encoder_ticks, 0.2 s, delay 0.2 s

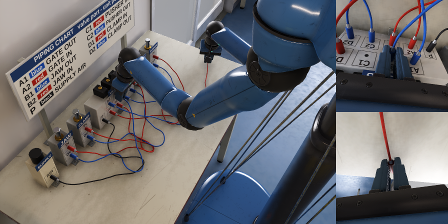R joints 25 -1 92 -12 -77 41, 430 -427 32, 14 -28 -95, 90 43 0, 12. L joints -21 24 71 -5 -81 21, 604 34 97, 25 0 -97, 0 100 0, 12. Torso joints 715. Base. Camera 43 733 1030, 29 -59 -76, -87 -49 4
2332,2042,3089,1916,1173,2513,12,1808,2322,2854,1989,1124,2289,12,715,0,0,2048

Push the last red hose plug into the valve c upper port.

2235,2027,3227,1920,1049,2482,7,1804,2309,2900,1987,1094,2291,29,715,0,0,2048
